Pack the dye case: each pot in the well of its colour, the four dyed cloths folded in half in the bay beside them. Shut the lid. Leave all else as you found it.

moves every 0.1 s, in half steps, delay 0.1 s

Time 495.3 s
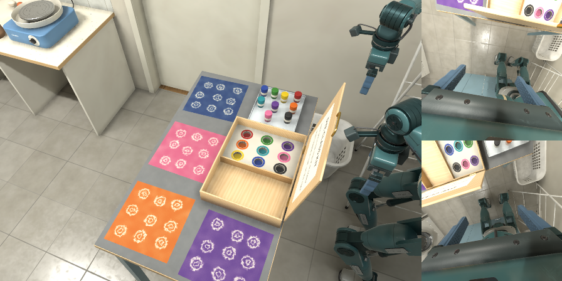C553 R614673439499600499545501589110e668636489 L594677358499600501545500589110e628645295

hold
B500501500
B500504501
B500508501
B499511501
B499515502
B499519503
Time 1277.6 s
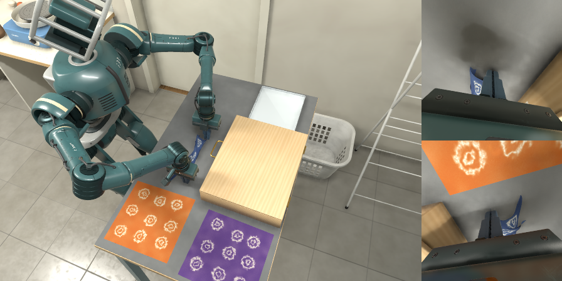C553 R465770411504600509408500539002e408687363 L484770463497600492595500470002e482709543

hold
hold
hold
hold
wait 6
R500496500 L500496500
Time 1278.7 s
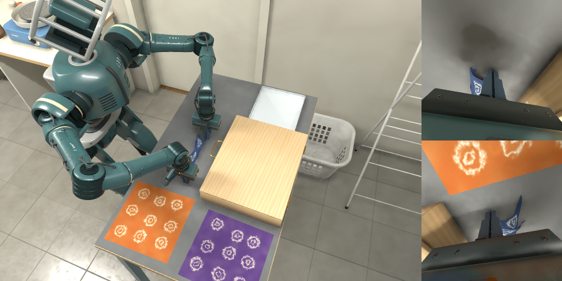C553 R465770411504600509408500539002e408687363 L484770463497600492595500470002e482709543

R500490500 L500490500
R497480501 L500480500
R497472501 L498472499
R496464501 L497462501
R496456501 L497456501
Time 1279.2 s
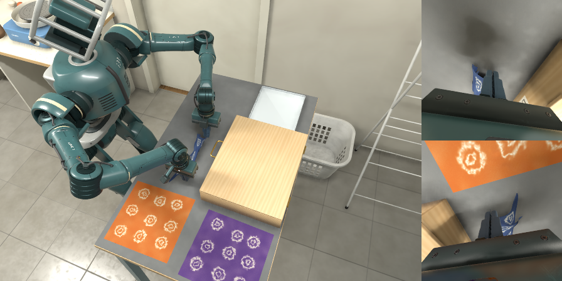C553 R464765411504600509408500539002e407685363 L484765463498600492595500470002e482707543

R497450501 L497452501
R495452503 L496452501e503470505
R495454503 L495454503
R495456503 L495458503
R496464501497500501500 L497464501
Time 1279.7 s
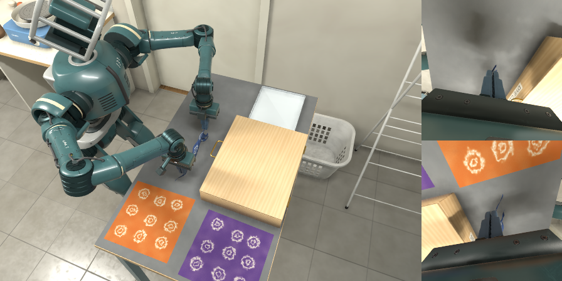C553 R463752412504599509408501539002e404679362 L482752464498600492595500470002e483700544

R496472501 L497472501
R497482501 L497482501
R499488502 L498488499
hold
R500498500
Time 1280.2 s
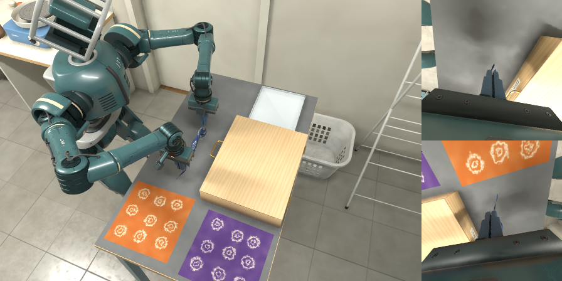C553 R462747412504600508408500539002e402676362 L482746464498600492595500470002e483697544

hold
hold
hold
hold
hold
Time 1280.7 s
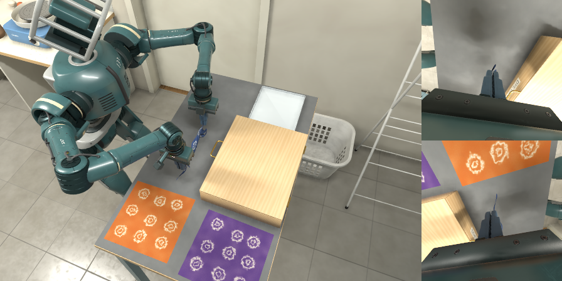C553 R462746412504600508408500539002e402676362 L482746464498600492595500470002e483697544

hold
hold
hold
hold
hold
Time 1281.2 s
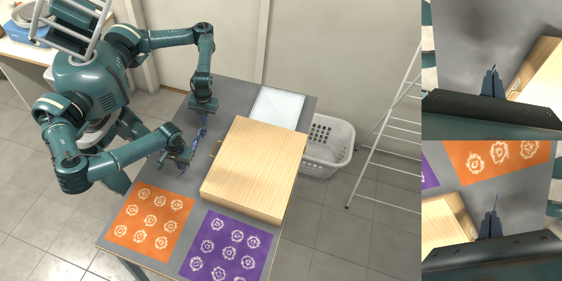C553 R462746412504600508408500539002e402676362 L482746464498600492595500470002e483697544

R497500501 L497500501
R493500502 L492500504
R486500506e492492498 L486500506
R481500509e490490497 L481500509
R473500513 L474498511
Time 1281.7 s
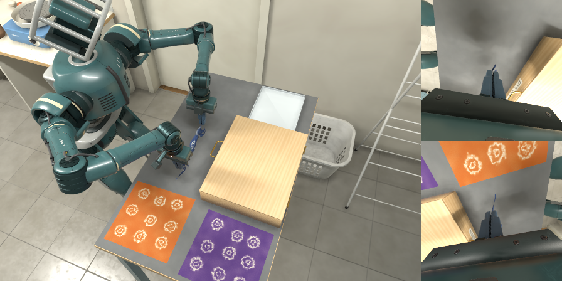C553 R460747413504600508408500539002e402675362 L480746465498600492595500470002e483697545

R467500513 L465498512
R460500515 L459498517
R457498518 L457500518
R457500518 L457500518
R457502518 L455500515
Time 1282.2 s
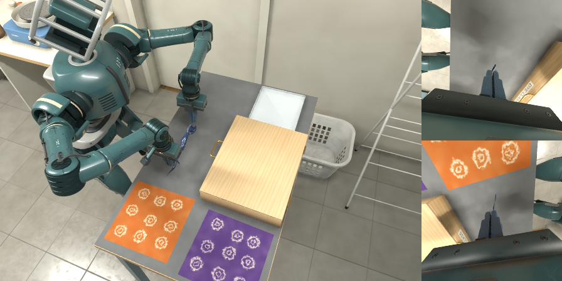C553 R450746417504600508408501539002e398674360 L469746469498600492595500470002e482697548

R457506516 L457506516
R459512517 L459512517
R466522515e494502494 L464522514
R474532511e503506499 L474532511
R488540505e507514498 L488542505
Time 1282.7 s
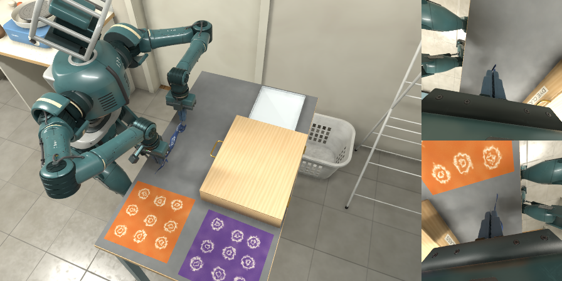C553 R439750421504600508408501539002e395674358 L459750473498600492595499470002e482699550

R503544499e513520500 L503544499
R516540495e515520500 L516542495
R526538489e515518500 L526536491
R531532487e517516505 L531532489
R534530485e517516505 L534530485
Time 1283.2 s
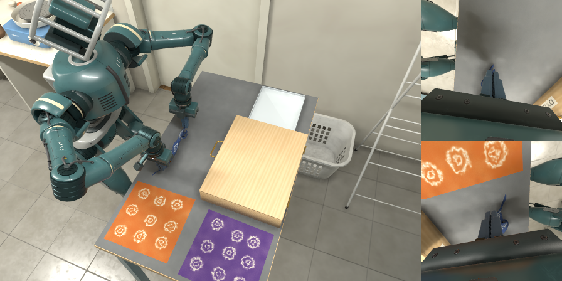C553 R442761419503600508408500539002e398679359 L462761472498600492595500470002e481704550

R536526486e515512505 L536528486
R538522485 L538524487
R538518485 L540518485
R536516486 L538516485
R533514487 L531514487
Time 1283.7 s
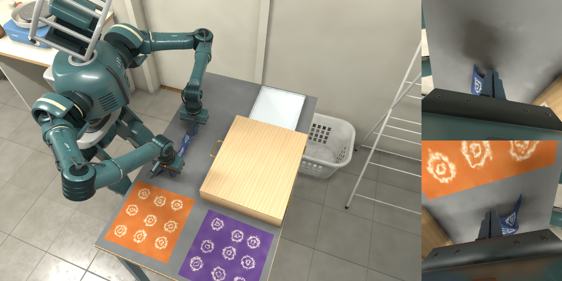C553 R452767416503600508408500539002e403683360 L472767468497600492595500470002e482707548

R531510489 L528512490
R524508491 L524508491
R517506493 L519504493
R512504495 L512502495
R508502496501498498510 L508502496501500498508
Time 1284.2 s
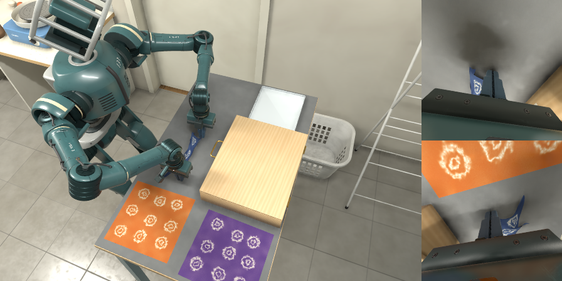C553 R459770413504600508408500539002e406685362 L479769465497600492595500470002e482708545

R503500499501500498508
R500500500500500500500
hold
R500500500500500500505 L500500500498500499504
hold
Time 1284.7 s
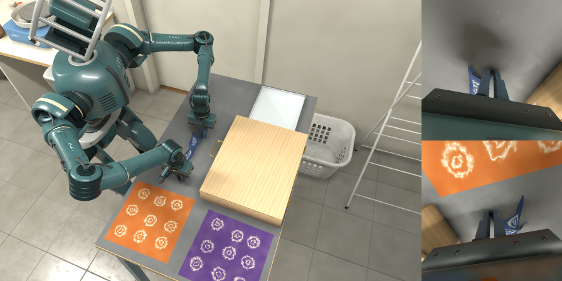C553 R460770413504600508408501538009e406686362 L479770465498600492595499470014e482708545

hold
hold
R500498500500500500504 L500500500500500500504
R501496498502500501500 L499496502499500502500
R499492497503500499500 L501492504497502501500
